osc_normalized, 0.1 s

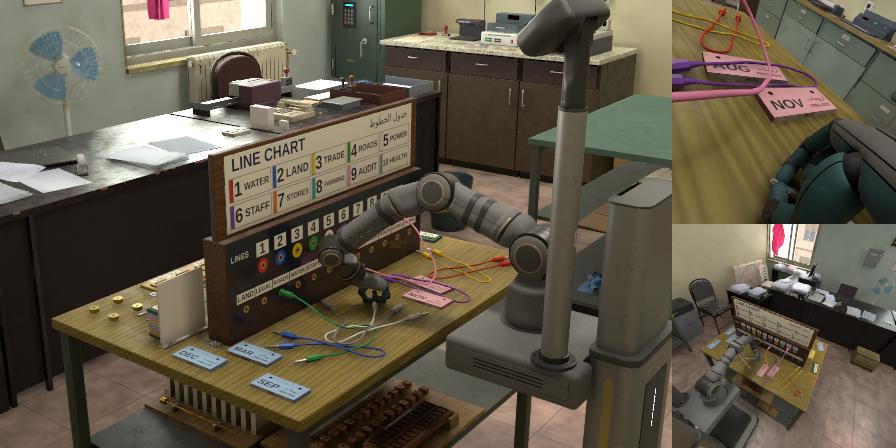R 512 -30 0, 21 -30 -93, -83 -56 0, 0, tips 15 31 90, 16 44 92, 5 38 53. Base. Camera -736 1706 942, 59 -74 -32, -79 -62 -1

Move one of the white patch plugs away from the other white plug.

[-0.007, 0.000, 0.022, 0.000, 0.000, 0.000, 1.00, 0.000, -0.007, -0.001, 0.000, 0.000, 0.000, 0.000, 0.000, 0.000, 0.000, 0.000, 0.000]
